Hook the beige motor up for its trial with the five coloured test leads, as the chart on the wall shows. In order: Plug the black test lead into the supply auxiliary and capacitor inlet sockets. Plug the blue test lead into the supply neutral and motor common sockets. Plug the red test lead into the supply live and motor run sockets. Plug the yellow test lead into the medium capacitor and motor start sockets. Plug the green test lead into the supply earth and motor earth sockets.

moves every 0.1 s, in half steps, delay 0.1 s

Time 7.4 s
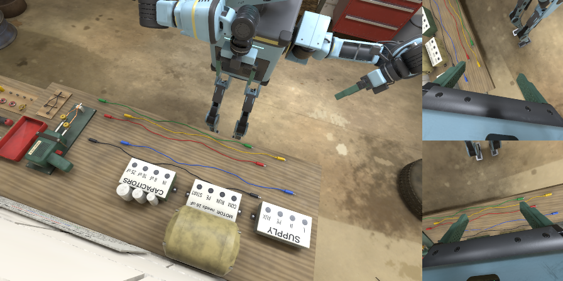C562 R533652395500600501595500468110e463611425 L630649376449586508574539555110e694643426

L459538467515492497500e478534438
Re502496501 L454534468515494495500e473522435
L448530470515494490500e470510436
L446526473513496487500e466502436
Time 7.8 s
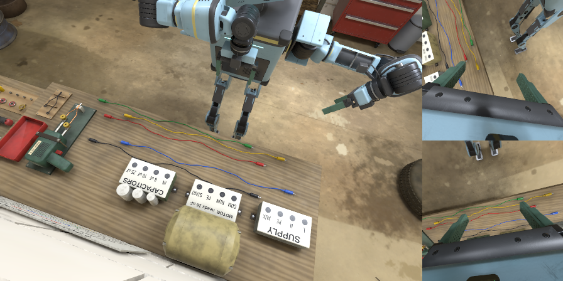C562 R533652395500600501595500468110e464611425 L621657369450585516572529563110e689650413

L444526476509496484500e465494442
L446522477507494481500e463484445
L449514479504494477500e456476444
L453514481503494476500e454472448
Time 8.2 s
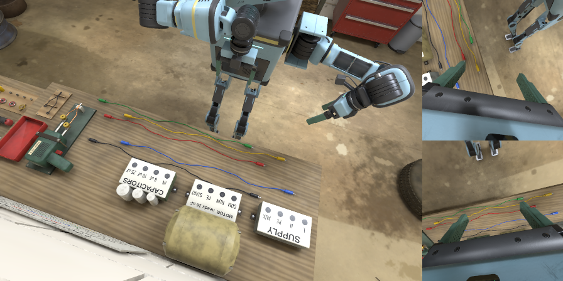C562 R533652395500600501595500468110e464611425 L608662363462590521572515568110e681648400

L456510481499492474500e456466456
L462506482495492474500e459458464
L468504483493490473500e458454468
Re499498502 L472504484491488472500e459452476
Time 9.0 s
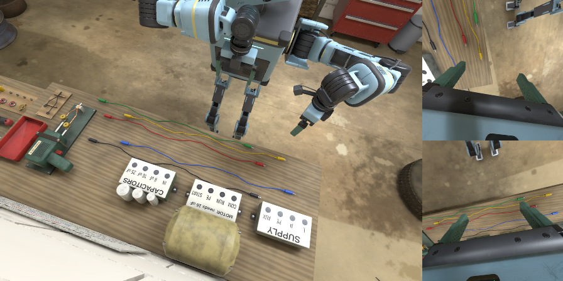C562 R533652395500600501595500468110e464611425 L595664355499600510562493578110e662630385

L500488481484486476500e469452501
L504486481484486476500e470454503
L506484482484486479500e474456505
L509484484485486482500e477462507
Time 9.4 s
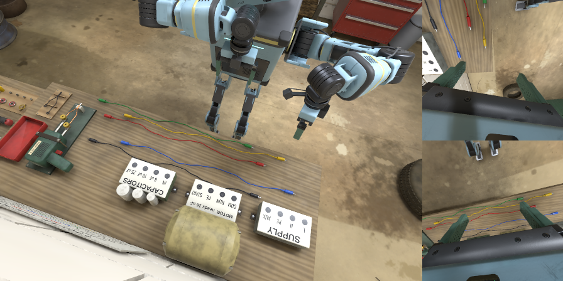C562 R533652395500600501595500468110e464611425 L595661351517598499552492585110e655619385

L509482484484486484500e481464509
L510484487486488485500e481466509
L509482489488490486500e482468510
L510486492488492488500e485474510
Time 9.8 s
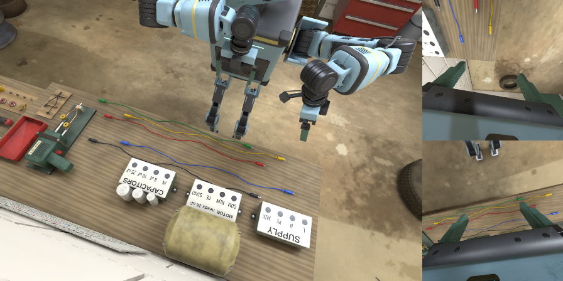C562 R533652395500600501595500468110e464611425 L597657348530595491542496591110e651611387

L510488492489492491500e490482508
L507488492492494493500e491484507
L506492494494496494500e492488505
L504494498
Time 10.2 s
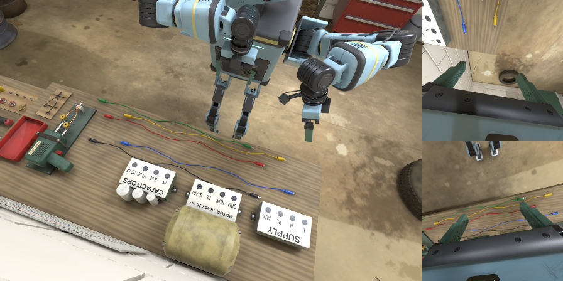C562 R533652395500600501595500468110e464611425 L599655347537592486537499593110e648606389

L500498500498498499500
hold
L500500500
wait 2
R500506500e499520490 L500508500e502516492
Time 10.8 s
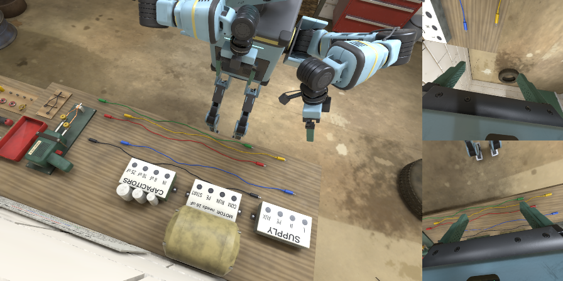C562 R533652395500600501595500468110e464611425 L599654346538591485536500593110e647605389

R499520497e498550476 L499522497503500499500e504546477
R499536497503500499500e498572468 L499536497e506574466
R499544497e498580468 L500544496e508586467
R500550500e499584469 L501552498e507584472
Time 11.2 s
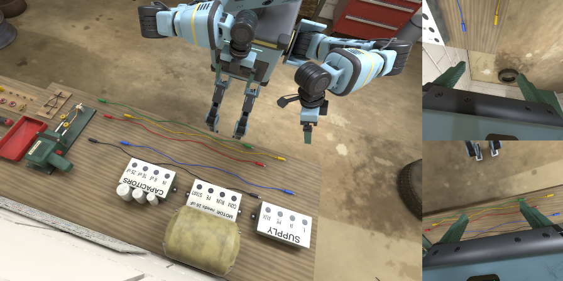C562 R533657394500600502595500468110e463620421 L599659346538591486536499593110e648614385

R500548500e502576473 L501548503e506564482
R500540500e502562480 L499538502e502544492
R499538502e503556483 L500536500e502536497
R501534503e504552486 L500534500e501534498
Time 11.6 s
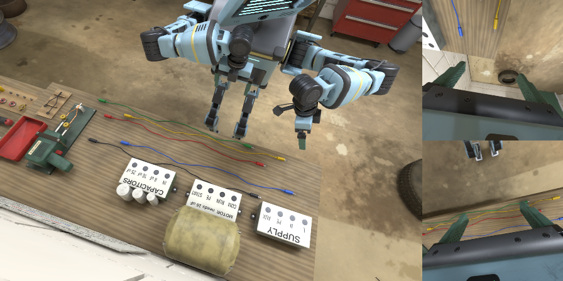C562 R533667394500600502595500468110e463637415 L599669346538591486536499593110e650629381

R500536500e504552486 L500534500e501536498
R500540500e504556486 L500540500e502540497
R500538500e504556486 L500540500e502540497
R500538500e505554487 L500538500e502540497
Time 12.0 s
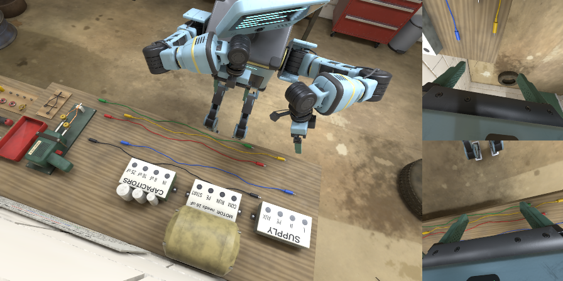C562 R533676394500600502595500468110e463649412 L599678346538591486536499593110e650637380

R500542500e505558487 L501540503e502540497
R501542503e506560485 L501542503e504540498
R502536501e508556486 L500536500498500499500e502538497
R500524500497500501500e509542489 L500522500497500501500e501532498
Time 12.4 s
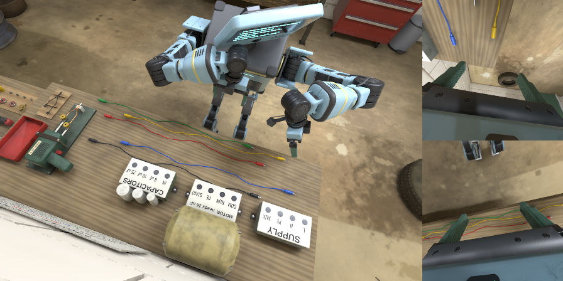C562 R533685395500600502595500468110e464662409 L599687346538591486536499593110e650646379

hold
hold
hold
R500504500 L500504500
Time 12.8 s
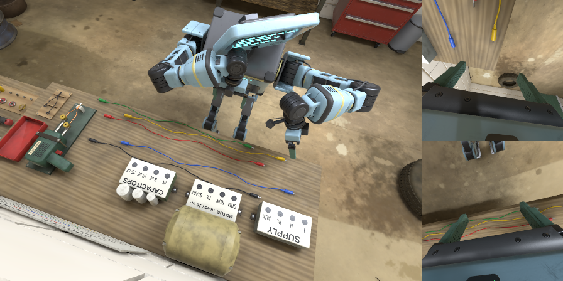C562 R533687395500600500595500468110e465667407 L599689346538591485536500593110e651650379

hold
R500502500500500500460 L500502500500500500460
R485494498499506502460e488486509 L498496499500500500460
R465486493500512504460e471466522 L496490495500500500460
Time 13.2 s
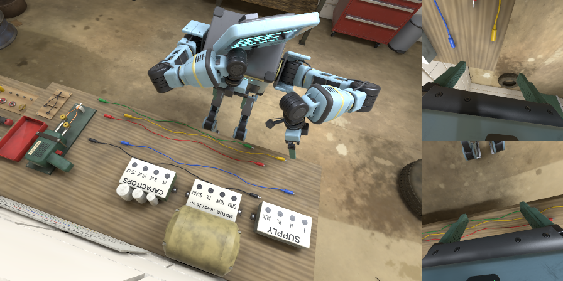C562 R533688395500600500595500469104e465667407 L599689346538591485536500593110e651650379

R433484484497522505460e442450543 L490486489500500500460
R405490476496530507460e422446561 L481486482500500500460
R384498473495536509468e417442578 L471494474500500500460e468488491
R373504471494538510500e422448582 L468498467500500500460e462488489
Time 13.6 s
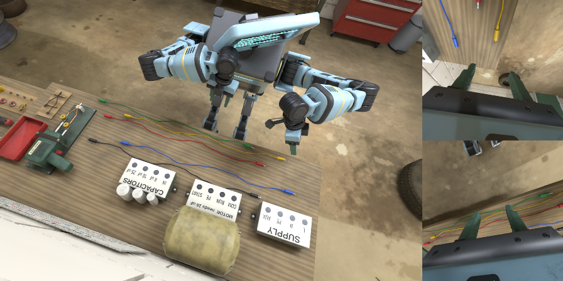C562 R519685391496600499589503454047e454657416 L597687344538591485536500593070e648649378

R369506469494540510500e432478569 L465502461500500500460
R369508469496540511500e442504552 L459508455500500500470
R369512469496540511500e450516542 L456512453
R369512469494540510500e455520536 L456512453
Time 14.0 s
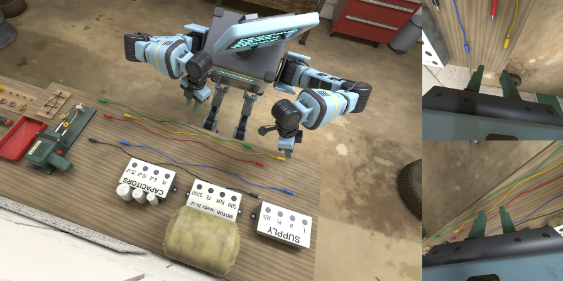C562 R491686385487599498571507430029e439652431 L589687336538591486536500593030e638647375

R370514472493540512500e461518535 L456514456
R371516470493540512500e467516532 L456516456
R371516470495540513500 L457520454
R371518470496540511500 L457522454
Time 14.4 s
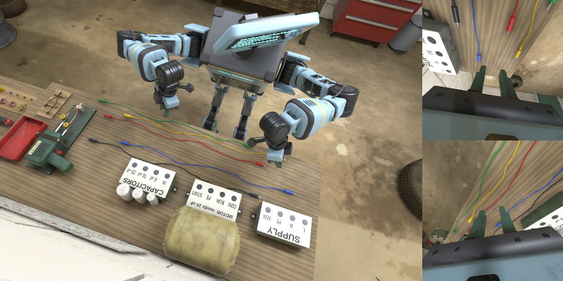C562 R463689379479598499546509412029e430656439 L579690326538591486536500593029e626648371

R371518470494540510500 L456522456
R371520470493540512500 L456524456
R373520471495540513500 L458526457
R375522472495540513500 L460528458
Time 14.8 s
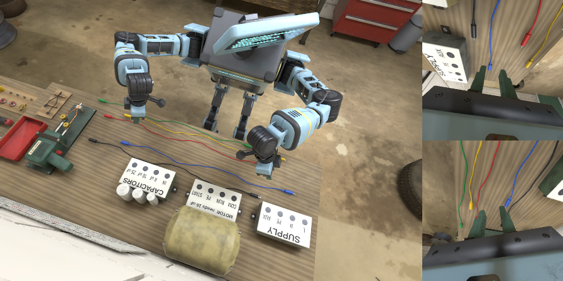C562 R434693373471596503516508402029e426660442 L570695316538591486536500593029e613652368

R376524471493540512500e508508482 L465526461
R377528469493538512500 L470526468
R386528472494536510500 L478526475
R399530475494532510500 L482524480
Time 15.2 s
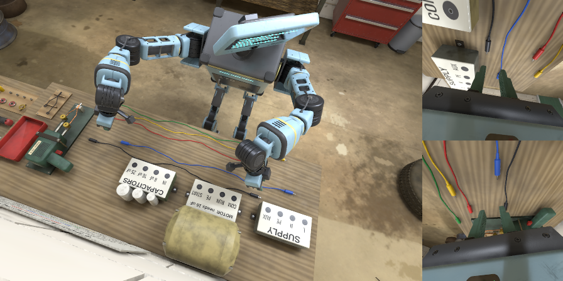C562 R406699367465593509485504401029e427663438 L562701308538591486536500593029e600658366

R420530478495522509500 L487520487
R445530484 L492518493
R471522490 L498512496
L501506498
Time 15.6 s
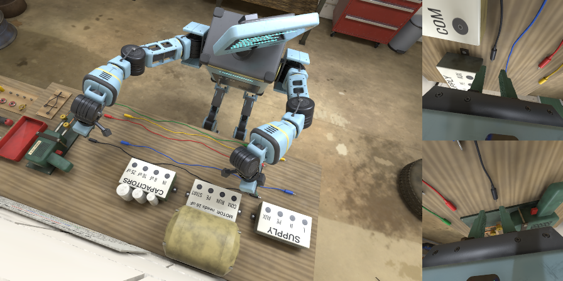C562 R388705363462592513468500405029e433667429 L559706305538591485536500593029e594661366

R500502496
R502500497500500500500
hold
hold
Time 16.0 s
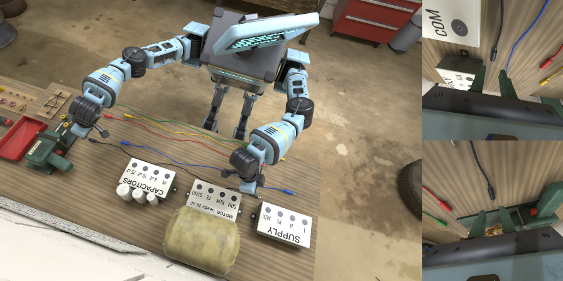C562 R387707363462592513469500405029e434668427 L559707305538591485536500593029e594662366

R500504500 L500502500
R502524497 L501522498500496500500
R502546492 L503544495500490500500
R502554492 L501554494
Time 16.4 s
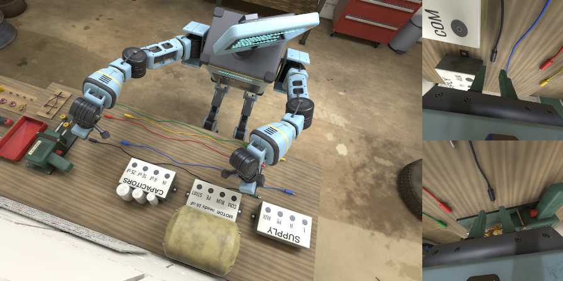C562 R387709362462592513469500405029e434669427 L560709305538591486535500594029e594663365

R500550496 L500552496
R499540502 L500540500
R501530503 L499530502
R500520500 L500520500
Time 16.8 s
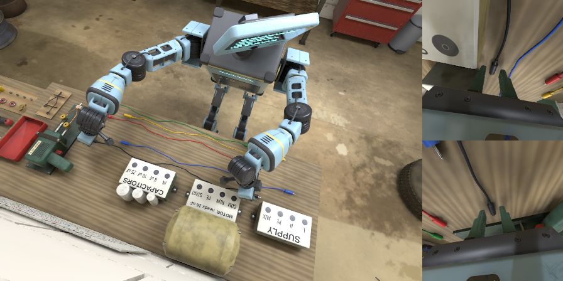C562 R387719362462592513469500405029e432674428 L560719304539591487532500595029e595668364

R501514498 L500516500
R500508500
hold
hold
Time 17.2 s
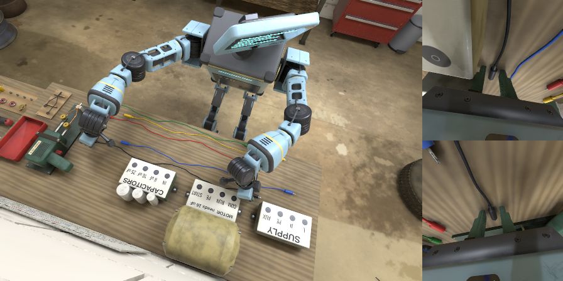C562 R387722362462591513469500405029e431675428 L560722304539591487532500595028e595669364

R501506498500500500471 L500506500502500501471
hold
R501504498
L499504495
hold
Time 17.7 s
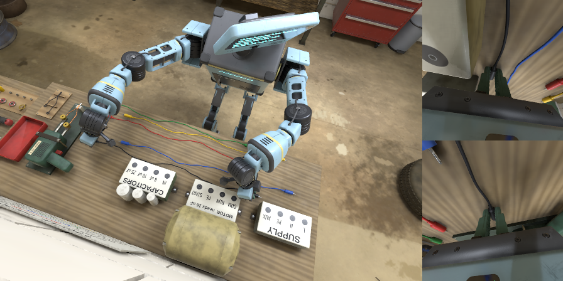C562 R388722362461591513469500405012e431675429 L560722304538591487531500595012e595669364

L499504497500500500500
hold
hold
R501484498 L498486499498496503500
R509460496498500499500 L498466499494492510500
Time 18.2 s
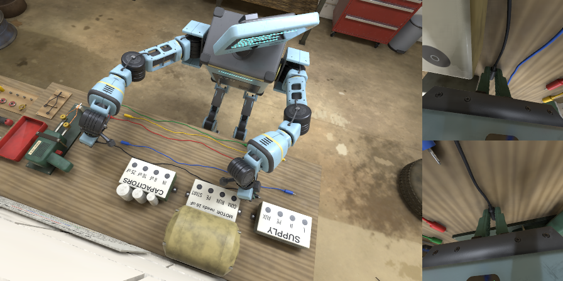C562 R388722362461591513469500405012e431675428 L560722304538591488531500595012e595669364

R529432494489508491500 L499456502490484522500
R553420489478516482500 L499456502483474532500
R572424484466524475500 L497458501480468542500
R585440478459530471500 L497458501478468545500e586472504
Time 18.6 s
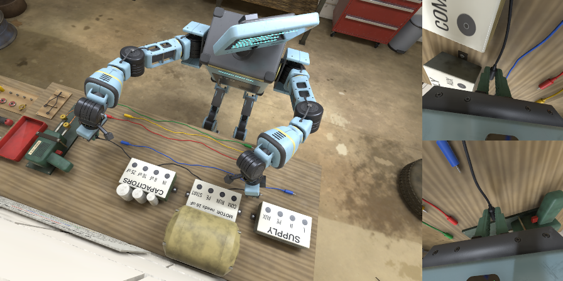C562 R396707360470595504461492408012e431669430 L559713304523596483515514598013e603664364

R591452475457532467500 L500460500478466545500e587476510
R596458471457532467500 L502458501478466545500
R601466467457532467500e474502540 L504458500478466545500
R602472465457532467500 L510458499478466545500
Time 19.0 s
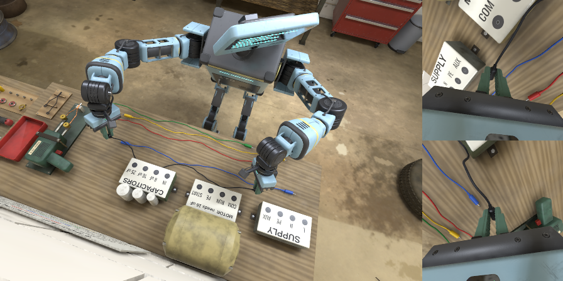C562 R416697354490597477436476427012e425667439 L559704304497595469482530594012e622659365

R602478465455532466500 L512460500480464546500
R601484462455532466500 L516462500480464546500
R599486458454532468500 L523464497478466545500
R598490456456532469500 L527470493478466545500
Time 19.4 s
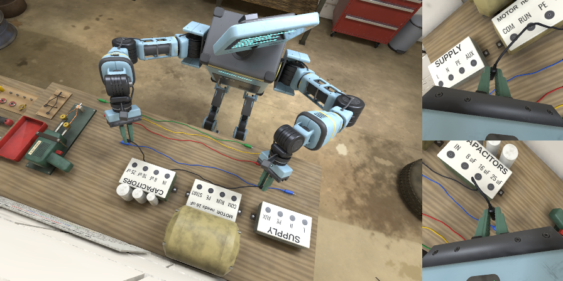C562 R438692346503585447415474454012e421670446 L562695304477583450447533579012e639660369

R596492452457532467500 L529482482478466545500
R593498448457532467500e503518488 L526496471478466545500
R587504442454530468500 L517508464478464545500
R582508439456530469500 L507512460478464545500
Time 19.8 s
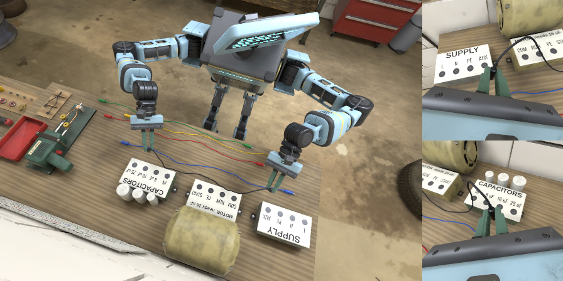C562 R459691335504561421403484483012e420674445 L569692299468564430420522556012e653665374

R566516439465524472500 L500514461480468542500
R547518440474518480500 L497514461481472535500
R525520450487510490500 L494514464487482525500
R510518464495504497500 L492514470492490514500
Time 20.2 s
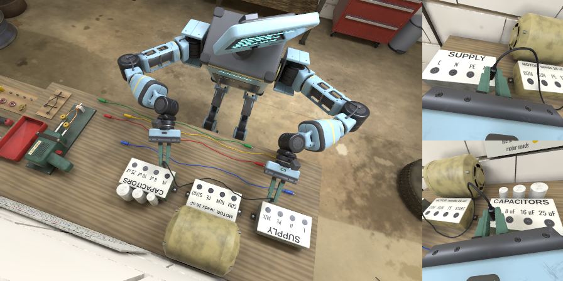C562 R472695322499541409400500501012e426682434 L569695291470544415406503534012e654673372

R500508481 L496508484
hold
hold
L500500500
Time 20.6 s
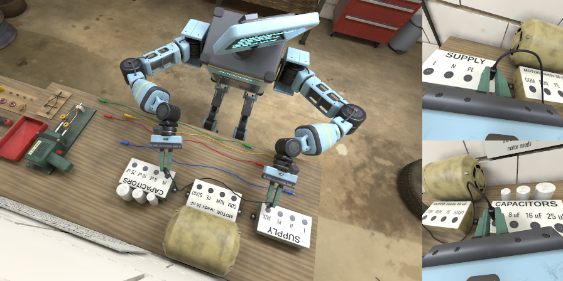C562 R473696318499540408400500502012e428684430 L568696288471540413405501532012e652676371

R500502500 L501502498e497490501
R502504497e502494497 L507504492e502492501
R503508495 L512504488e502500501
R503510495 L510506492e506508501
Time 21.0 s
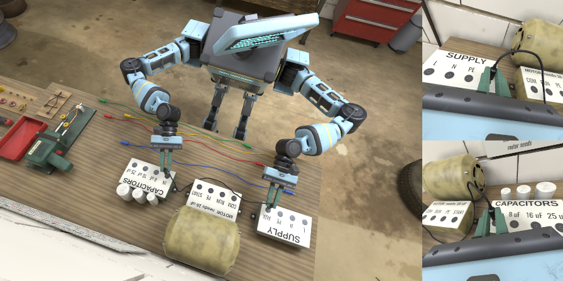C562 R473697318499540408400500502012e428684430 L569697286471541413405501532012e652675371

R501514498 L504512498e504510500
R500512500 L500510500e500502500
R500516500 L499512502
R500510500 L499510502
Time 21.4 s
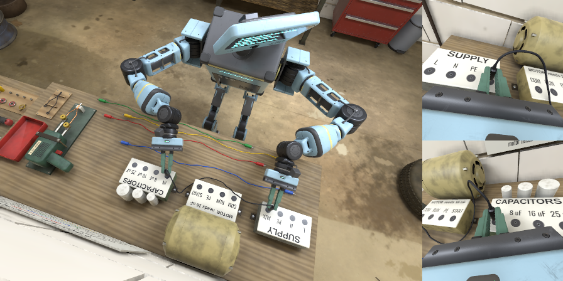C562 R473700318499541409400500502012e429685430 L570699286471541413405501532012e653676371

R500508500 L500510500
R500516500 L501516498
R500522500 L501524498
R498530499504500500500 L501532498504498500500
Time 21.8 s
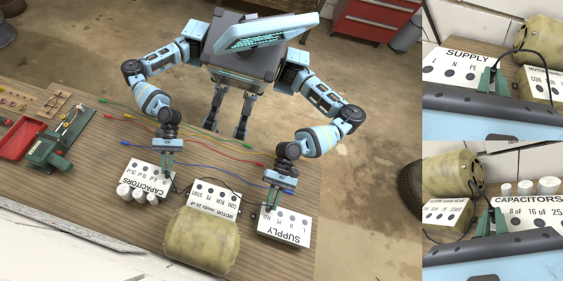C562 R473701318499539408400500502012e429687430 L569701286471539413405501532012e653677371

R499534497 L501534498505498499500
R499538497507500500500 L501540498508500498500
R499542497510500499500 L500544496509500496500
L500544496
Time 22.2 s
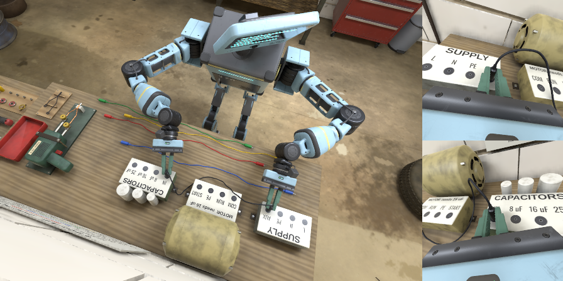C562 R473703318499539408400500501012e429689430 L569703286471539412405500532012e653679371

R499536497
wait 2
R499524497 L501526498
R499514497507500500500 L501514498506500497500
R498508499504500500500 L501508498
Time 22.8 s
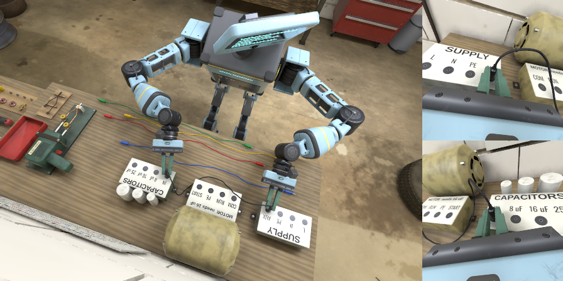C562 R473703318499540408400500501012e429689430 L569703286471539413405500532012e653679371

R500502500 L501502498503500499500
R500500500
hold
hold
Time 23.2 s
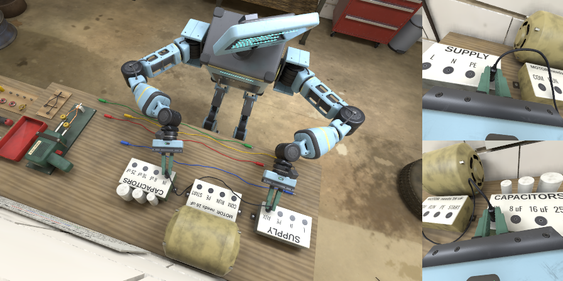C562 R473703318499541409400500501012e429688430 L569703286471540413405500532012e653679371

R500500500500500500514 L500500500501500498514
hold
L500500500
hold
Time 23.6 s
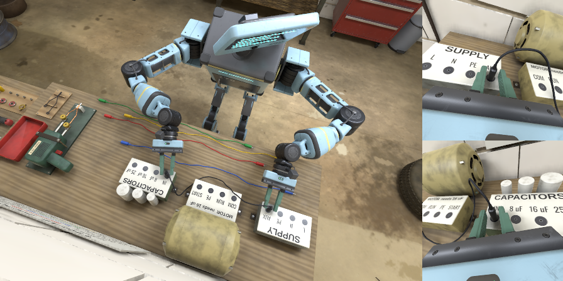C562 R473703318499541409400500501026e429688430 L569703286471541413405500532026e653678371

hold
hold
R499492518e491490511 L506492517501500498500
R498480538e481482524 L512484535503504495500
R496466558508494507500 L512484542508514482500
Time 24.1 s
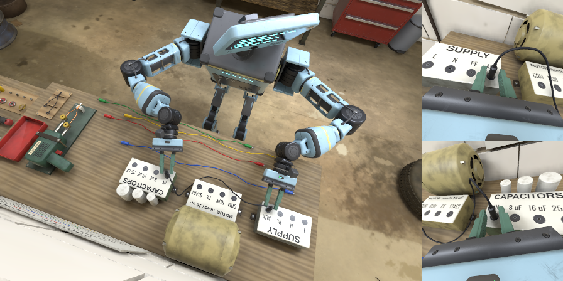C562 R473702320499541409400500501026e428687431 L570702288471542414405501532026e654678371

R493460568518486513500 L512490539515524467500e519464518
R483458564529480522500 L513494538519530460500e511458516
R474464559539474528503 L514494536523534458503e504456514
R464468553543470530500 L515496534525534454500e496466507
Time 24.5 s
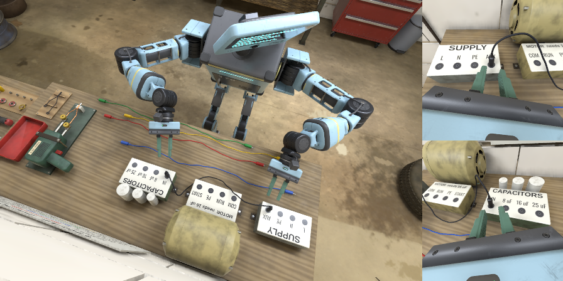C562 R470694334503555416401488489026e423677439 L573700297468558425415518550026e658671375

R455468548543468530500 L516490535522536455500e489468503
R446476545543468530500 L520492533522536455500
R442482543543468530500 L527492530522534455500
R437488540542468532500 L529492526524534456500
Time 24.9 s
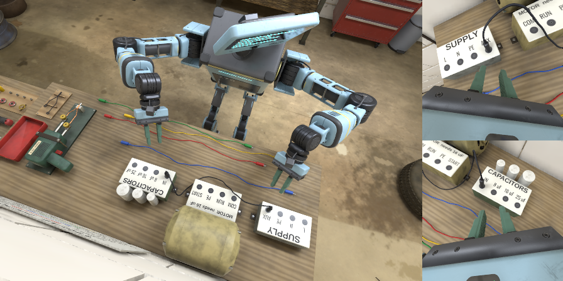C562 R459687344505579439411475461029e422667443 L577697304474579445441532574029e656664376

R430494536542468532500 L533492522524534456500e471492485
R425502532543468530500 L538496515522534455500
R426510531543468530500 L542504508522534455500
R427520529542470532500 L542508504522534455500
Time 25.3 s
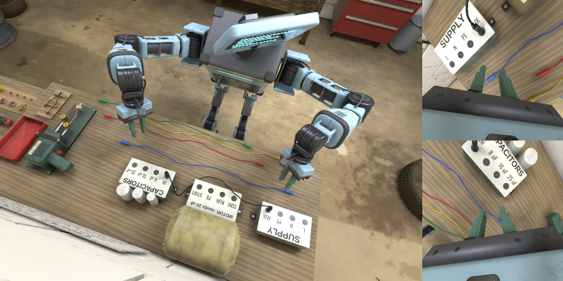C562 R444687352497594467430474433029e426662440 L585696309491593465473532591029e651661374

R428528527539470532500 L539514500522534455500
R433538523539470532500 L534520497522536455500
R437548521542470532500 L530528497522534455500
R451554515541470529500 L523530497520532458500e454490487
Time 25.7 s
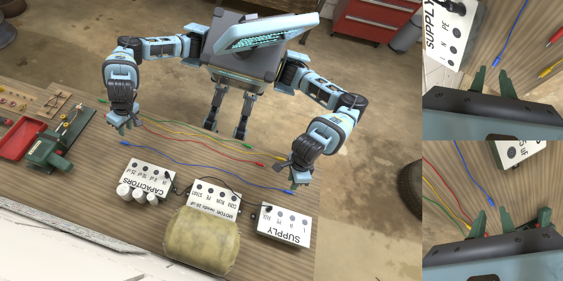C562 R429693358479598494453484413029e430660436 L593700309516597480508519598029e642659371

R465556512534474525500 L517528498518528462500e456492488
R480552507524482519500 L513524498513522470500e468500491
R489544503513490513500 L507526500509516480500e479504492
R497528501506496506500 L504518500e491504495
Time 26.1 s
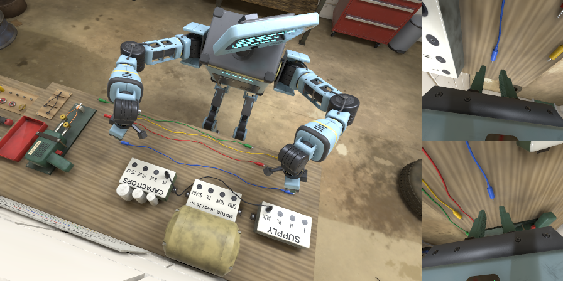C562 R422705360463592511470499404029e433664431 L596706308536592487530502595029e634658368

L500506500501502498500
hold
hold
hold
hold
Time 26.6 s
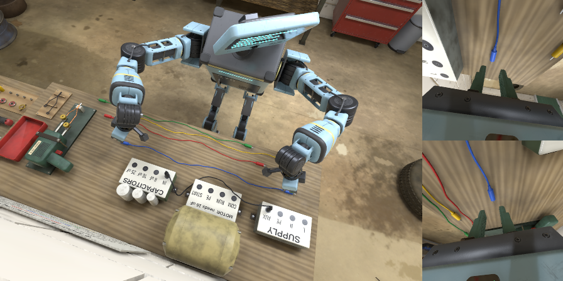C562 R422707360461591512471500404029e433665430 L597707309538591487532500595029e633658368

R499522497 L502522497500496500500
R500546496500498500500 L504546493500492500500
R500560496 L504560493
R502556497 L502556497
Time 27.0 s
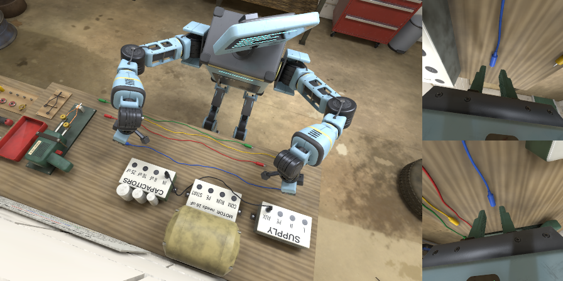C562 R422714360461591512472500404029e432667430 L597714308539591489528500596029e632661367

R500544500 L502544501
R500526500 L500528500
R500514500 L500514500
R500508500 L500508500
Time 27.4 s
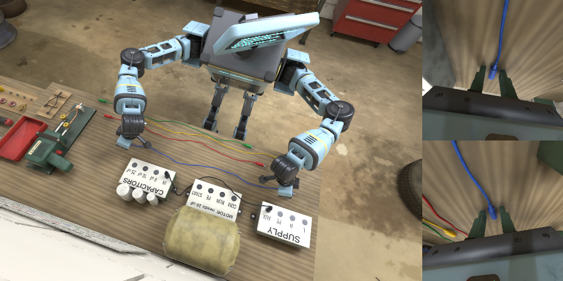C562 R422722360461591512472500404029e431671429 L597722308539591489528500596029e633665366

hold
R500504500500500500471 L500508500500500500471
hold
hold
hold
